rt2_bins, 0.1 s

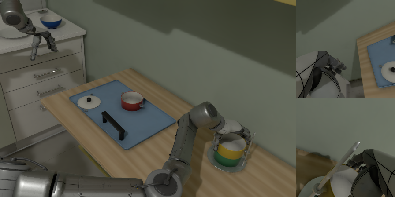R 748 -670 79, 15 -18 -97, 63 -74 23, 104, tips 8 -14 131, 26 112 133, 7 113 134, -12 110 131. L 666 195 272, 0 0 -100, -100 0 0, 104, tips 9 10 133, 25 -112 135, 6 -113 135, -11 -113 131. Base. Camera -154 -698 830, 75 34 -56, 45 -89 7

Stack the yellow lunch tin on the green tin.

0 128 128 129 128 128 128 19 126 115 126 128 134 127 128 134 128 128 134 127 128 128 128 128 128 128 0 128 128 128 128 128 128 128 128 128 128 128 128 128 128 128
